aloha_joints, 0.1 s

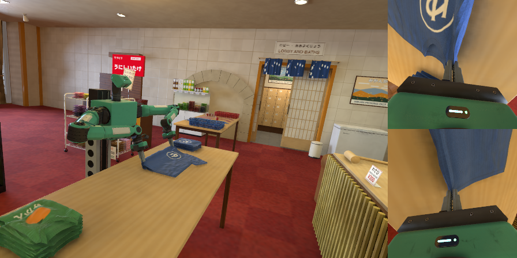R joints 85 58 -95 135 -120 81 -10, 481 -226 60, 37 0 -93, 93 -1 37, 3. L joints 96 56 -107 135 61 -76 -7, 481 221 59, 38 0 -92, -92 1 -38, 4. Torso joints 547. Base. Camera 1246 -1415 593, -33 92 -20, 93 35 10
[1.674, 0.984, -1.869, 2.353, 1.058, -1.322, -0.121, 0.03, 1.487, 1.017, -1.650, 2.348, -2.087, 1.414, -0.179, 0.03, 0.547, 0.000, 0.000, 0.000]

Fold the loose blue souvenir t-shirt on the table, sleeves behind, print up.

[1.647, 0.994, -1.910, 2.404, 0.977, -1.317, -0.060, 0.01, 1.446, 1.036, -1.677, 2.402, -2.168, 1.403, -0.130, 0.01, 0.548, 0.000, 0.000, 0.000]
